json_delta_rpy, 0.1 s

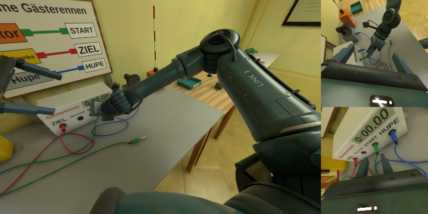R 534 84 81, 63 51 -58, 24 -84 -49, 35. L 456 145 245, 18 -78 -61, -92 9 -38, 110. Base. Camera 109 -32 396, 72 -29 -62, -38 -93 0

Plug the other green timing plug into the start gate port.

{"right": {"position": {"x": -8.7, "y": -5.9, "z": 0.5}, "rotation": {"roll": -1.4, "pitch": -0.6, "yaw": -3.6}}}
